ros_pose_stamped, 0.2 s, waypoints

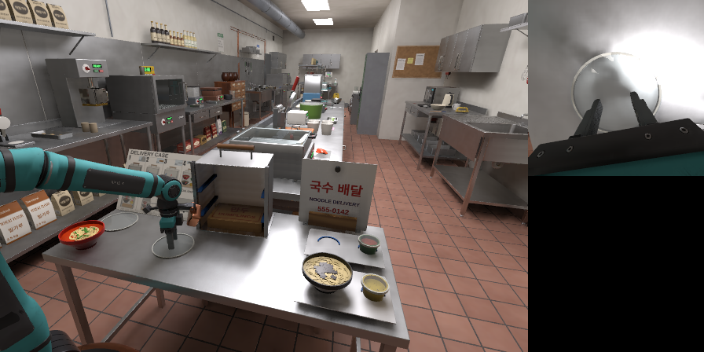R 437 -233 22, 0 1 -100, 99 16 0, 50. Base. Camera -412 -630 634, 93 5 -36, 6 -100 1
pose: {position: {x: 0.4368, y: -0.2328, z: 0.0219}, orientation: {x: -0.647, y: -0.763, z: -0.004, w: 0.003}}
gripper: {position: 0.0503}
base: {forward: 0.0000, left: 0.0000, turn_left: 0.000}

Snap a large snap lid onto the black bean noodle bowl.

pose: {position: {x: 0.4049, y: -0.2817, z: 0.0190}, orientation: {x: -0.647, y: -0.763, z: 0.000, w: 0.003}}
gripper: {position: 0.0504}
